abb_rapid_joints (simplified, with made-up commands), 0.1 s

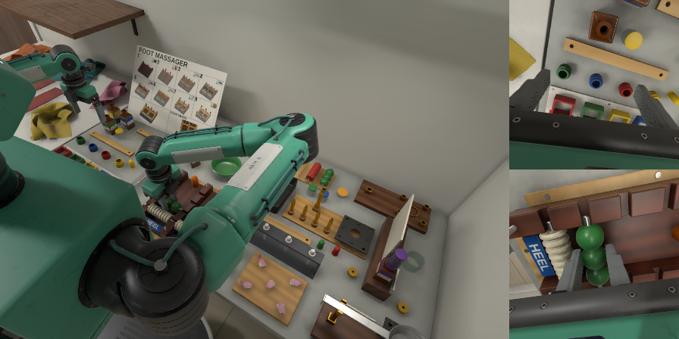R joints 91 12 -109 120 82 -77 27, 372 16 47, 0 -6 -100, 99 -14 0, 30. L joints 62 71 -60 104 82 -95 30, 534 457 127, 0 0 -100, 0 -100 0, 110. Torso joints 605. Base. Camera -32 -397 780, 65 23 -73, 39 -92 6
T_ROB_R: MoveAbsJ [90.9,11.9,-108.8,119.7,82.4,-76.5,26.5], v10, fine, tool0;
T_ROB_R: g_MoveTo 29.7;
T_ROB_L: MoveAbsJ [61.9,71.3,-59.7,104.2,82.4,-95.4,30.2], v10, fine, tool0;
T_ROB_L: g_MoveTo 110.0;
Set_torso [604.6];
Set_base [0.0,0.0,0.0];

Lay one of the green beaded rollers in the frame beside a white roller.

T_ROB_R: MoveAbsJ [89.9,13.2,-109.1,120.5,80.1,-74.6,26.7], v60, fine, tool0;
T_ROB_R: g_MoveTo 0.7;
Set_base [0.1,0.1,0.0];
